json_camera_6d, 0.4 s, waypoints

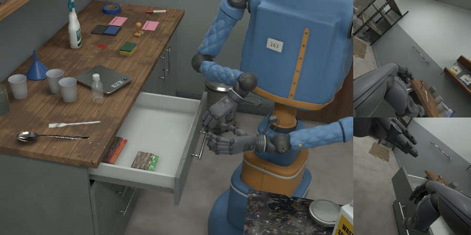R 157 49 1704, -15 79 59, -86 19 -47, 46, tips 17 15 123, 26 78 125, 6 78 125, -15 79 121. L 143 50 1531, -78 -37 51, 63 -43 64, 70, tips 17 -4 123, 27 -89 124, 6 -90 124, -16 -90 121. Camera 1168, 2 -82 -57
{"right": {"position": [0.157, 0.049, 1.704], "rotation": [0.483, 0.579, -0.656, -0.863, 0.189, -0.469], "gripper": 0.046, "thumb": [0.017, 0.015, 0.123], "index": [0.026, 0.078, 0.125], "middle": [0.006, 0.078, 0.125], "ring": [-0.015, 0.079, 0.121]}, "left": {"position": [0.143, 0.050, 1.531], "rotation": [0.022, -0.820, -0.572, 0.630, -0.433, 0.645], "gripper": 0.070, "thumb": [0.017, -0.004, 0.123], "index": [0.027, -0.089, 0.124], "middle": [0.006, -0.090, 0.124], "ring": [-0.016, -0.090, 0.121]}}

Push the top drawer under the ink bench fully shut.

{"right": {"position": [0.188, 0.116, 1.733], "rotation": [0.453, 0.594, -0.665, -0.877, 0.162, -0.452], "gripper": 0.046, "thumb": [0.017, 0.016, 0.123], "index": [0.026, 0.078, 0.125], "middle": [0.006, 0.078, 0.125], "ring": [-0.016, 0.078, 0.121]}, "left": {"position": [0.144, 0.050, 1.531], "rotation": [0.021, -0.820, -0.572, 0.630, -0.433, 0.645], "gripper": 0.070, "thumb": [0.017, -0.004, 0.123], "index": [0.028, -0.090, 0.125], "middle": [0.006, -0.090, 0.124], "ring": [-0.016, -0.090, 0.121]}}
